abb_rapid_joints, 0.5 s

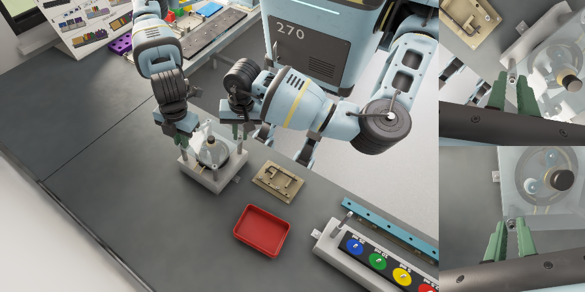R joints 114 25 -104 82 -85 79 -133, 552 -131 137, 0 0 -100, -17 99 0, 16. L joints 95 12 -81 97 76 -98 117, 433 -9 137, 0 0 -100, 55 -84 0, 16. Torso joints 456. Base. Camera 872 272 781, -46 -38 -80, -60 80 -3
T_ROB_R: MoveAbsJ [113.9,24.9,-103.5,82.3,-85.2,78.6,-133.1], vmax, fine, tool0;
T_ROB_R: g_MoveTo 15.8;
T_ROB_L: MoveAbsJ [95.5,11.7,-80.8,97.1,76.0,-97.8,116.6], vmax, fine, tool0;
T_ROB_L: g_MoveTo 16.3;
Set_torso [455.5];
Set_base [0.0,0.0,0.0];

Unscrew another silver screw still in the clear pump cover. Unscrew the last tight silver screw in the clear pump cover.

T_ROB_R: MoveAbsJ [115.0,24.6,-105.4,82.2,-83.8,77.4,-68.5], vmax, fine, tool0;
T_ROB_L: MoveAbsJ [98.7,12.2,-84.7,97.3,78.7,-94.1,52.8], vmax, fine, tool0;
Set_torso [456.4];
Set_base [0.1,0.1,0.0];
